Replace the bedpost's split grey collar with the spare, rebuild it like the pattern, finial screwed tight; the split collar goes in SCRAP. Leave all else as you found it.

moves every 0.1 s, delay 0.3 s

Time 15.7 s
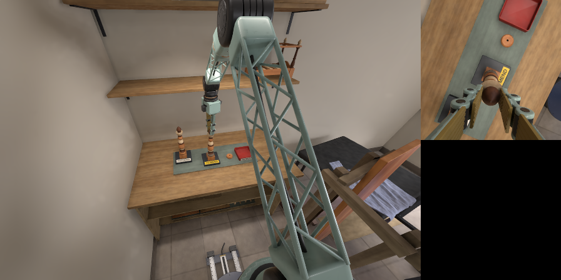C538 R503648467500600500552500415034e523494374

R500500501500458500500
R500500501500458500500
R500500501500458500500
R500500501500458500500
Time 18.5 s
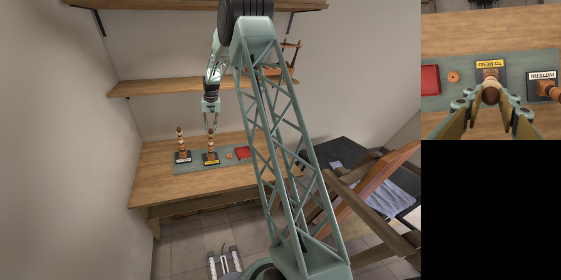C538 R503648467500600500400500499034e523494374

R500500500500511500500
R500500500500524500500
R500500500500535500500
R500500500500541500500
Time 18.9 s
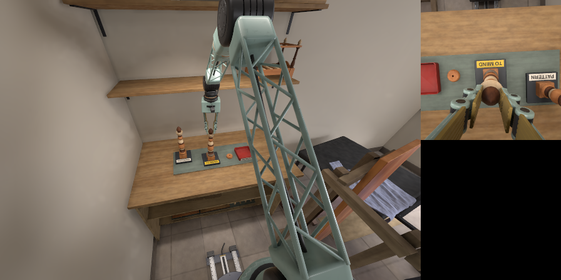C538 R503648467500600500400500504039e523494374

R500500500500542500500
R500500500500542500500
R500500500500542500500
R499500500500542500500
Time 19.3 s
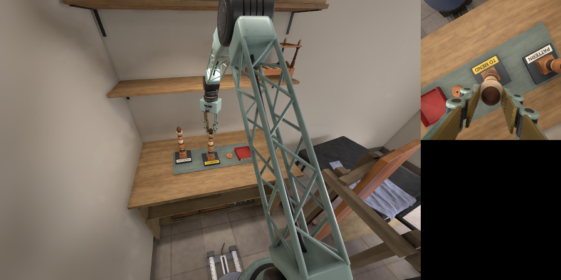C538 R503648467500600500413500550044e523494374

R499500500500542500500
R500500500500542500500
R501500500500542500500
R500500500500542500500
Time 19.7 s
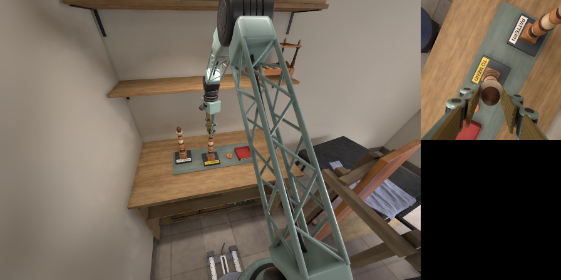C538 R502648467500600500458500591044e523494374

R500500500500542500500
R500500500500542500500
R500500500500542500500
R500500500500542500500
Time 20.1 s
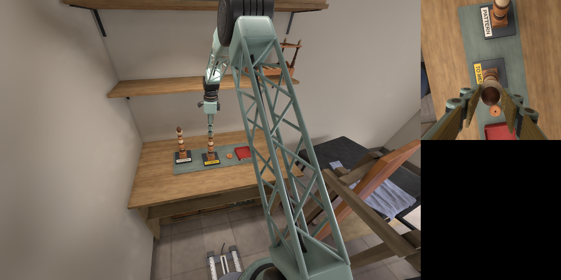C538 R502648467500600500518500598044e523494374

R500500500500542500500
R500500500500542500500
R500500500500542500500
R500500500500542500500
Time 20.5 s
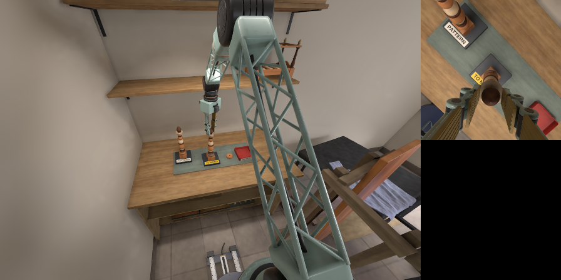C538 R503648467500600500571500570044e523494374

R500500500500542500500
R500500500500542500500
R500500500500542500500
R500500500500542500500
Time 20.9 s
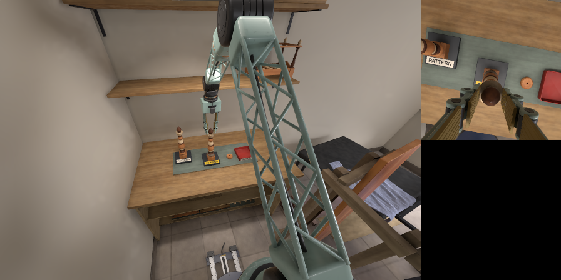C538 R503648467500600500599500516044e523494374

R500500500500542500500
R500500500500541500500
R500500500500541500500
R500500500500542500500
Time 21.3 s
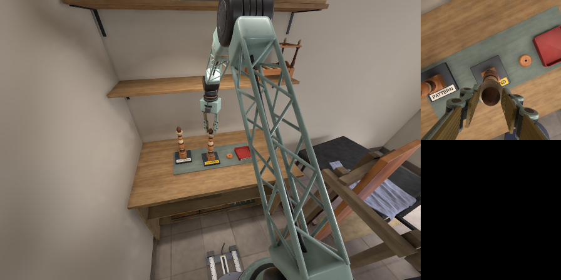C538 R503648467500600500590500456044e523494374

R500500500500542500500
R500500500501542500500
R500500500501542500500
R499500500500542500500
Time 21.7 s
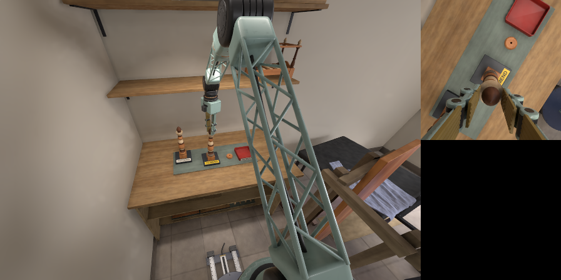C538 R503648467500600500549500413044e523494374

R500500500500542500500
R500500500500542500500
R500499500500542500500
R500500500500542500500
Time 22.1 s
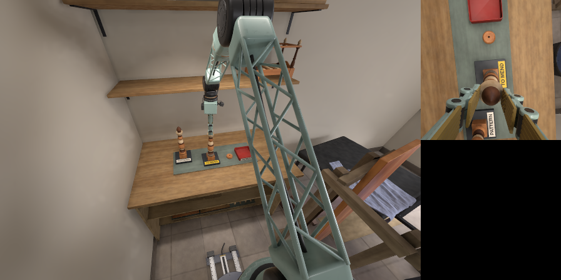C538 R502648467500600500489500401044e523494374

R500501500500541500500
R500500500500539500500
R500500500500536500485
R500500500500523500500
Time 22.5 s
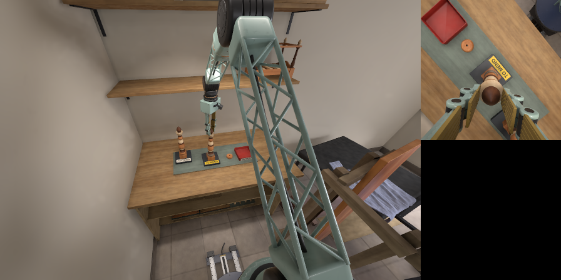C539 R503648467500600500434500425044e523494374

R500500500500504500500
R500500500500484500500
R500499500500469500500
R500499500500460500495
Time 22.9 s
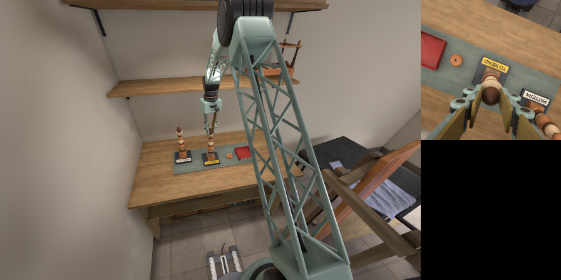C538 R503648467500600500410500457034e523494374

R500499500500458500500
R500499500500458500500
R500499500500458500500
R500499500500458500500
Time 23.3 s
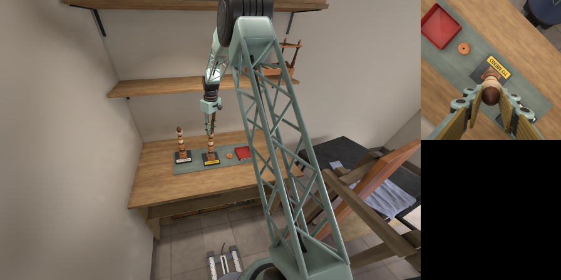C538 R503648467500600500443500418034e523494374

R500499500500458500500
R500499500500458500500
R500499500500458500500
R500499500500458500500
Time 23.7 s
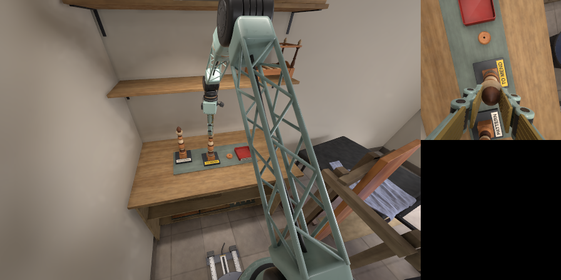C538 R503648467500600500501500400034e523494374

R500499501500458500500
R500499501500458500500
R500499501500458500500
R500499501500458500500
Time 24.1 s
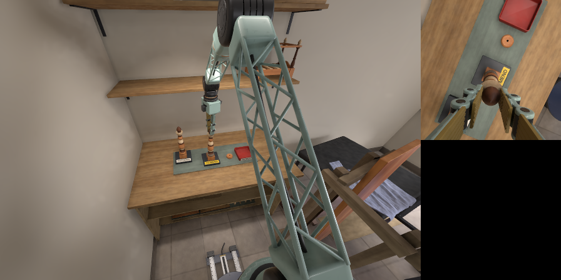C538 R503648467500600500552500415034e523494373

R500499501500458500500
R500499501500458500500
R500499501500458500500
R500499501500458500500
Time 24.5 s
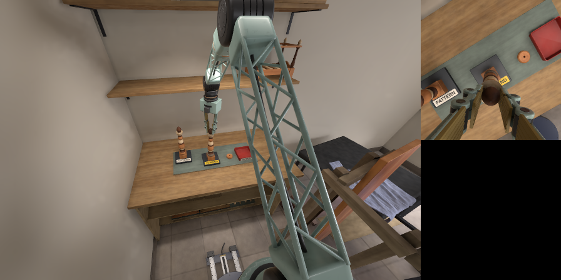C538 R503648467500600500592500460034e523494374

R500499501500458500500
R500499501500458500500
R500499501500458500500
R500499501500458500500
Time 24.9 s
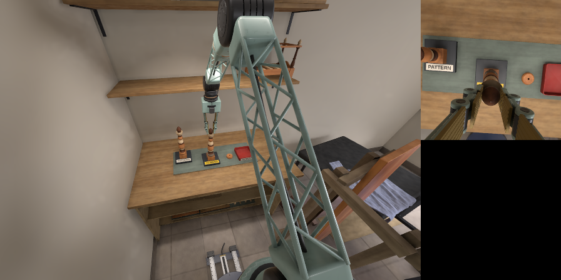C538 R503648467500600500598500520034e523494374

R500499501500458500500
R499499501500458500500
R499499500500458500500
R500499500500458500500
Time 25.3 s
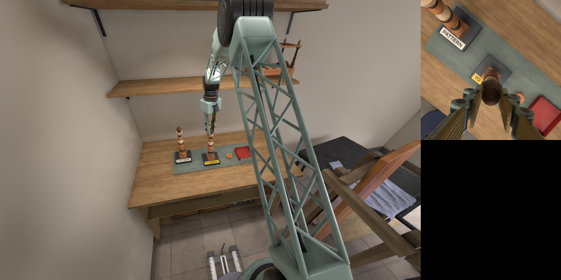C538 R503648467500600500568500573034e523494374

R500499501500458500500
R500499501500458500500
R500499500500458500500
R499499500500458500500
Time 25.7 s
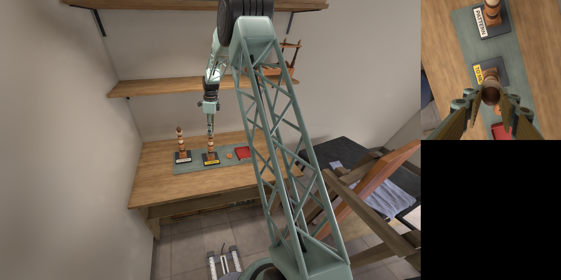C538 R503648467500600500514500599034e523494374

R499499500500458500500
R500499500500458500500
R500499500500458500500
R500499500500458500500
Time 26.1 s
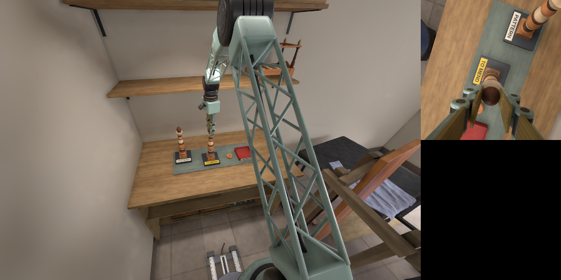C538 R503648467500600500455500589034e523494373

R500499500500458500500
R500499500500459500500
R500499500500462500500
R500499500500469500500
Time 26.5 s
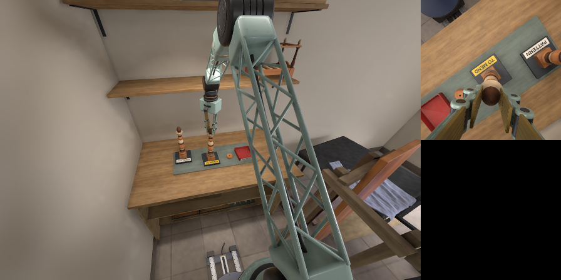C538 R503648467500600500408500540034e523494373

R500499500500483500500
hold
hold
hold
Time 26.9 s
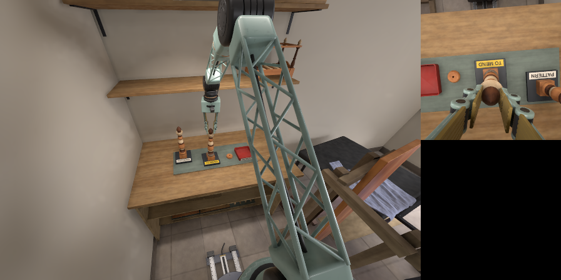C538 R503648467500600500400500499034e523494373

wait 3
R500498500
hold
hold
R500498500500504500510
R500498500500511500500
R500498500500524500500
R500500500500535500500
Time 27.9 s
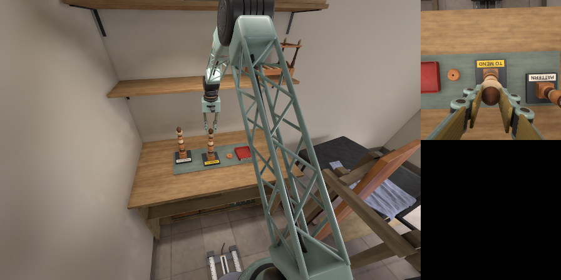C538 R503648467500600500400500498034e523494373

R500501500500541500500
R500501500500542500500
R500500500500542500500
R500500500500542500500
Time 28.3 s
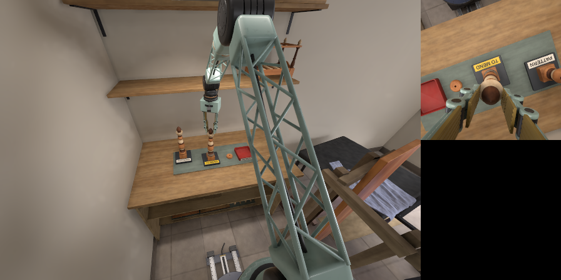C538 R503647467500600501407500536044e523493373

R500500500500542500500
R500500500500542500500
R500500500500542500500
R500500500500542500500
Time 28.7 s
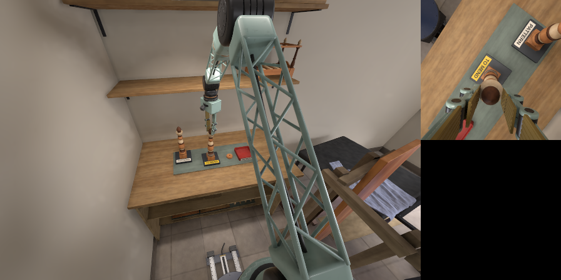C538 R503647467500600500444500583044e523494373

R500500500500542500500
R500500500500542500500
R500500500500542500500
R500500500500542500500
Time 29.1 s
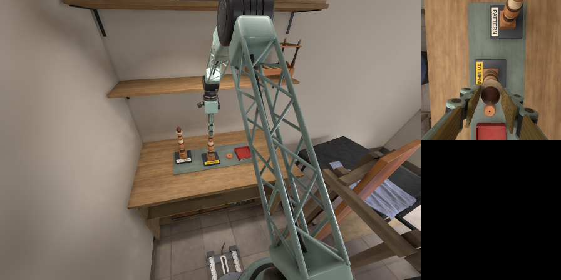C538 R503647467500600500503500600044e523494373

R500500500500542500500
R500500500500542500500
R500500500500542500500
R500500500500542500500
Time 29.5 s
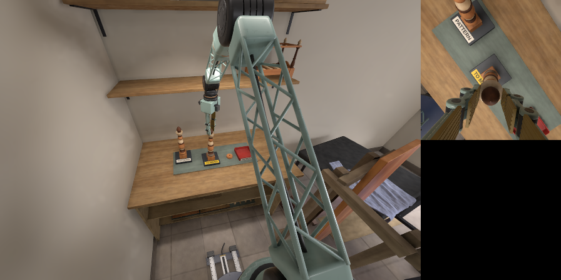C538 R503647467500600500560500580044e523494373

R500500500500542500500
R500500500500542500500
R500500500501542500500
R499501500501541500500
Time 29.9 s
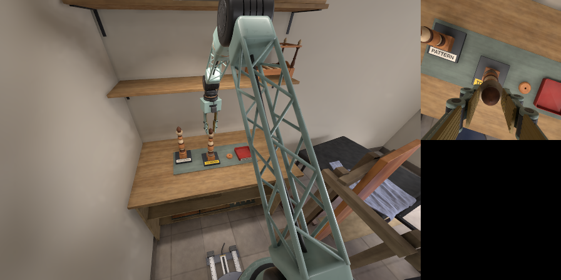C538 R503647467500600500595500531044e523494374

R499500500500541500500
R500500500500542500500
R501500500500542500500
R500500500500542500500
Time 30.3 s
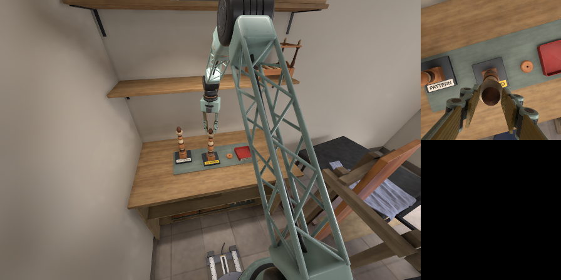C538 R502647467500600500596500471044e523494373

R500500500500542500500
R500500500500542500500
R500499500500542500500
R500500500500542500500
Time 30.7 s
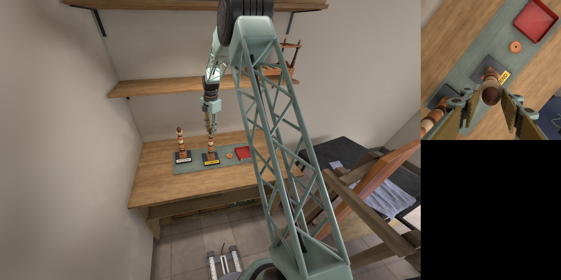C538 R503647467500600500561500421044e523494373

R500501500500542500500
R500500500501542500500
R500500500501542500500
R500500500500542500500
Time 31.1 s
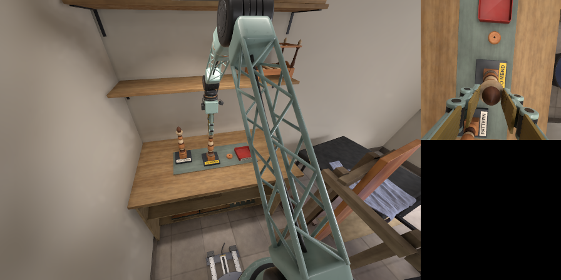C539 R503648467500600500505500400044e523494374

R500500500500542500500
R500500500500541500500
R499500500500539500500
R500500500500536500485
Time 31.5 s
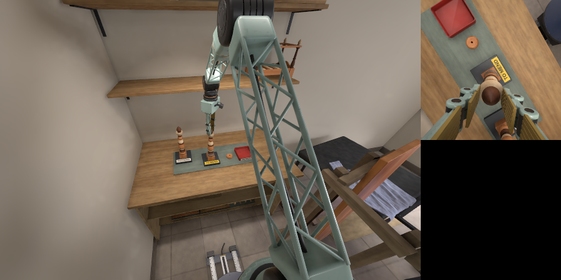C538 R503647467500600500446500416044e523494373

R500500500500523500500
R500500500500504500500
R500500500500484500500
R500500500500469500500
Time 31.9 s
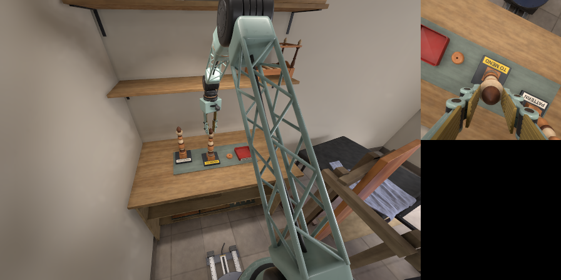C539 R503648467500600500410500456043e523494374

R500500500500460500500
R500500500500457500500
R500500500500457500500
R500500501500458500500
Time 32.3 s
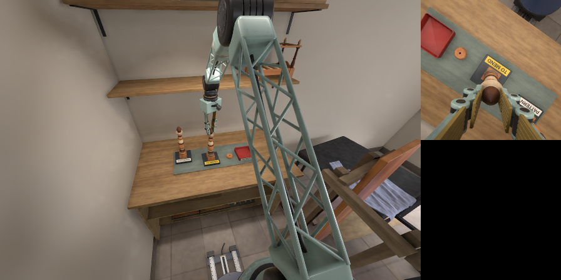C538 R503647467500600500425500433033e523494374

R500500501500458500500
R500500501500458500500
R500500501500458500500
R500500501500458500500
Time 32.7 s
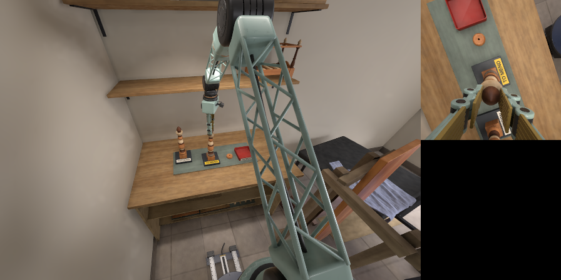C538 R503647467500600500478500402033e523494373

R500500501500458500500
R500500501500458500500
R500500501500458500500
R500500501500458500500
